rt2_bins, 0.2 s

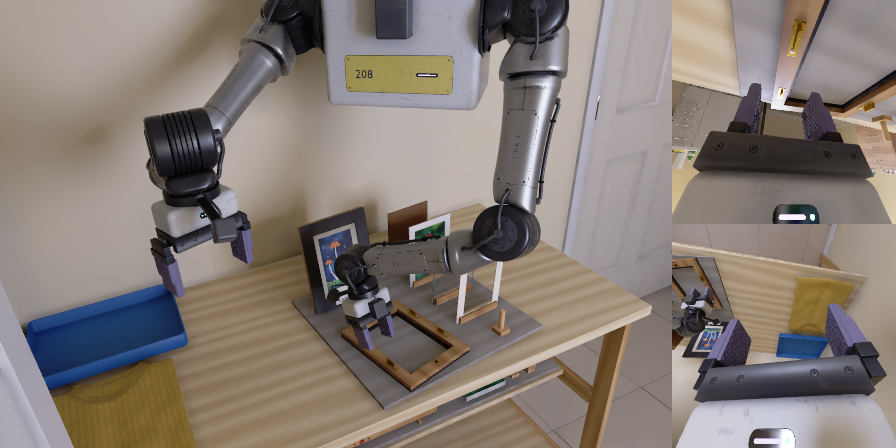R 590 -124 479, 2 3 -100, 90 -44 1, 94. L 214 -20 77, 18 30 -94, -85 52 0, 52. Base. Camera 1076 270 854, -81 -34 -47, -36 93 -7

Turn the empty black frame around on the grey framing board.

0 128 128 128 128 128 128 0 131 133 113 128 128 128 114 128 128 128
